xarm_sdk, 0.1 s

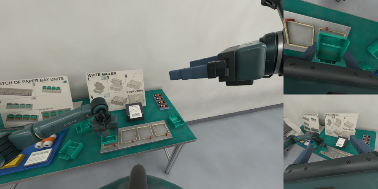R 349 -125 456, 64 65 -42, 70 -71 -5, 110. L 412 167 64, 0 1 -100, -18 98 1, 75. Base. Camera 117 -3 546, 81 -2 -59, -3 -100 0
right.set_servo_cartesian([349.1, -125.2, 455.6, -173.7, -65.3, 38.6])
right.set_gripper_position(850)
left.set_servo_cartesian([412.4, 167.0, 63.6, 179.6, 0.1, -169.9])
left.set_gripper_position(579)
base.move(0.0, 0.0, 0.0)

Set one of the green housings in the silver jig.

right.set_servo_cartesian([349.0, -125.0, 455.6, -173.7, -65.3, 38.7])
left.set_servo_cartesian([412.3, 164.0, 47.6, 179.7, 0.2, -169.9])
left.set_gripper_position(464)
base.move(-0.2, 0.1, 0.0)
